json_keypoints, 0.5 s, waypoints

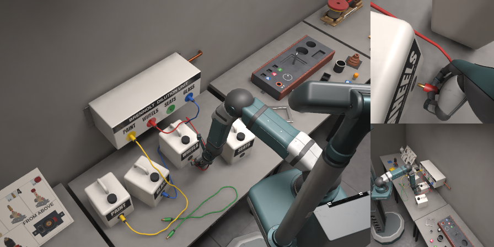R 483 266 37, 18 70 -69, 14 -72 -69, 2, tips 16 34 106, 19 59 107, 7 45 63. Base. Camera -317 564 1469, 58 -18 -79, -30 -95 0
{"arm": {"points": [462.1, 182.5, 120.5, 481.7, 274.2, 44.8, 484.8, 258.3, 29.5], "thumb": [16.0, 34.3, 106.1], "index": [18.7, 58.7, 107.4], "middle": [6.5, 44.6, 62.9]}, "base": [0.0, 0.0, 0.000]}

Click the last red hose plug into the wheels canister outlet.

{"arm": {"points": [435.3, 170.4, 120.1, 455.1, 261.3, 43.7, 457.8, 246.9, 30.0], "thumb": [20.1, 55.9, 92.2], "index": [22.8, 37.5, 93.2], "middle": [6.5, 44.6, 62.8]}, "base": [0.1, 0.0, 0.000]}
